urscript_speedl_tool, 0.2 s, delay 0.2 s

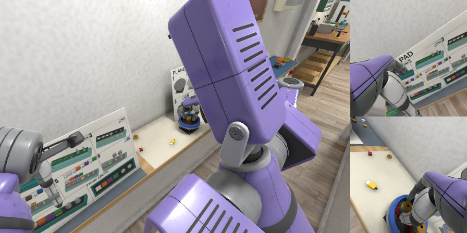R 85 564 733, 1 100 1, -94 1 34, 18, tips 15 23 124, 15 70 126, 6 43 73, -10 40 66. L -276 370 227, 0 100 0, 76 0 -65, 96, tips 15 12 123, 21 -106 124, 4 -106 125, -13 -107 122. Base. Camera 1544, 2 61 80, 100 -3 0

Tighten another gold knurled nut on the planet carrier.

speedl(in_tool([-0.003, 0.000, 0.002, 0.00, 0.01, -1.76]), a=5) # right
rq_move(207) # right
set_thumb([0.000, 0.000, 0.000]) # right
set_index([0.000, 0.000, 0.000]) # right
set_middle([0.000, 0.000, 0.000]) # right
set_ring([0.000, 0.000, 0.000]) # right
speedl(in_tool([0.000, 0.000, 0.000, 0.00, 0.00, 0.00]), a=5) # left
rq_move(0) # left
set_thumb([0.000, 0.000, 0.000]) # left
set_index([0.000, 0.000, 0.000]) # left
set_middle([0.000, 0.000, 0.000]) # left
set_ring([0.000, 0.000, 0.000]) # left
set_base([0.000, 0.000, 0.00])
